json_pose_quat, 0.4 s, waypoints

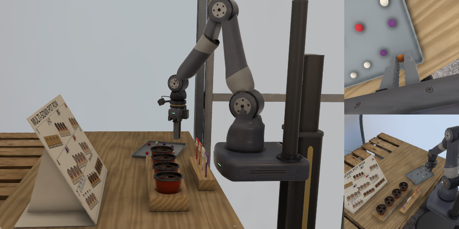R 308 -152 49, 0 0 -100, -39 -92 0, 12. Base. Camera 501 1541 447, -10 -98 -18, -100 10 2
{"arm": {"position": [0.308, -0.152, 0.049], "rotation": [0.001, 0.980, -0.201, 0.002], "gripper": 0.012}, "base": [0.000, 0.000, 0.000]}

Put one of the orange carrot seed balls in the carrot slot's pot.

{"arm": {"position": [0.329, -0.032, 0.128], "rotation": [0.001, 0.986, -0.165, 0.004], "gripper": 0.009}}
